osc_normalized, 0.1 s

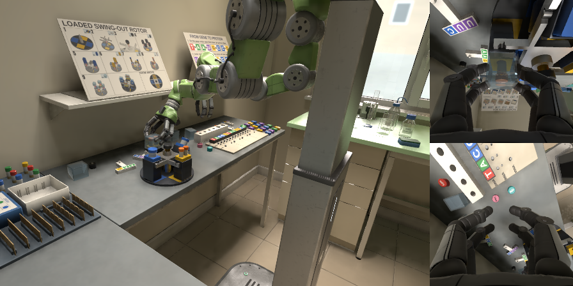R 522 -207 186, -2 1 -100, -86 50 2, 28, tips 19 -22 146, 18 22 147, -18 22 147, -18 -21 147. L 533 113 131, 0 64 -76, -100 2 1, 40, tips 18 28 146, 18 -28 145, -18 -28 146, -18 28 146. Base. Camera -255 838 527, 52 -78 -35, -82 -58 7

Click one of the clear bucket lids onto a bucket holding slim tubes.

[0.000, 0.000, 0.000, 0.000, 0.000, 0.000, 0.57, 0.000, 0.000, 0.000, 0.000, 0.000, 0.000, 0.000, 0.000, 0.000, 0.000, 0.000, 0.000, 0.000, 0.000, 0.000, 0.000, 0.000, 0.000, 0.60, 0.000, 0.000, 0.000, 0.000, 0.000, 0.000, 0.000, 0.000, 0.000, 0.000, 0.000, 0.000, 0.000, 0.000, 0.000]
